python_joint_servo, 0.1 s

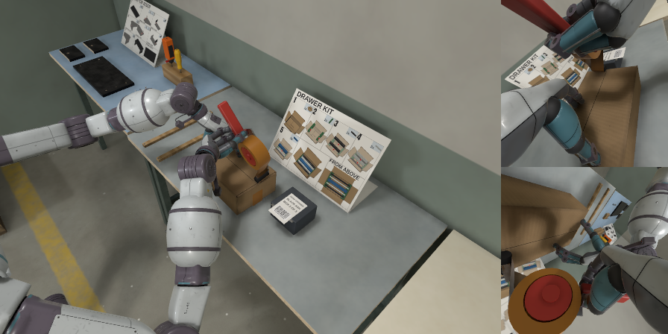R joints 79 38 -38 110 43 -44 -87, 882 -99 275, 100 1 0, -1 94 -34, 17, tips 16 36 153, 29 70 154, 6 77 155. L joints 94 23 -50 82 60 -74 0, 882 9 123, 2 -1 -100, -71 70 -2, 111, tips 21 7 153, 30 -124 154, 6 -125 154. Torso joints 391. Base. Camera 361 -809 1009, 44 55 -71, 78 -63 0
right.servo_j([1.372, 0.657, -0.670, 1.928, 0.745, -0.767, -1.519])
right.gripper.move(0.017)
right.move_thumb(0.016, 0.036, 0.153)
right.move_index(0.029, 0.070, 0.154)
right.move_middle(0.006, 0.077, 0.155)
left.servo_j([1.638, 0.405, -0.872, 1.439, 1.039, -1.297, -0.006])
left.gripper.move(0.111)
left.move_thumb(0.021, 0.007, 0.153)
left.move_index(0.030, -0.124, 0.154)
left.move_middle(0.006, -0.125, 0.154)
torso.move(0.391)
base.move(0.000, 0.000, 0.000)

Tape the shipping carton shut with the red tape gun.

right.servo_j([1.392, 0.653, -0.697, 1.920, 0.735, -0.796, -1.536])
right.gripper.move(0.001)
right.move_thumb(0.038, 0.077, 0.136)
right.move_index(0.029, 0.055, 0.148)
right.move_middle(0.006, 0.059, 0.147)
left.servo_j([1.628, 0.405, -0.872, 1.429, 1.034, -1.281, -0.010])
left.gripper.move(0.108)
left.move_thumb(0.022, 0.003, 0.154)
left.move_middle(0.005, -0.126, 0.155)
